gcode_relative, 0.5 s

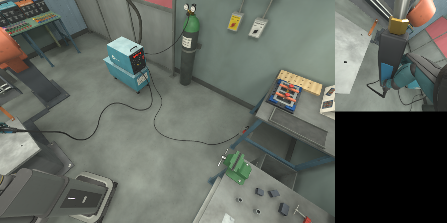R 458 -285 355, 0 0 -100, 64 -77 0, 34, tips 12 17 104, 19 63 105, 5 64 105. Base. Camera -925 -140 1325, 16 -54 -83, -97 -26 -2

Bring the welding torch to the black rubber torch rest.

G91 G1 X-0.1 Y-0.3 Z0.0 A0.0 B0.0 C0.0 S18.5
M100 (base) -122.7 -103.0 11.7
